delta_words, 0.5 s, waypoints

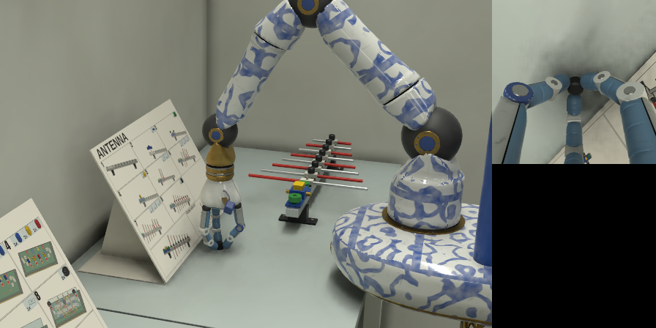R -44 695 1491, 1 100 0, -96 1 28, 16, tips 0 -14 147, 14 8 147, -14 9 147. Base. Camera 713, 1 33 94, 100 -2 0

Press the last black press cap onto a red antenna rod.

R right 0 close 16t500512493i485492491m514491492 B500500500
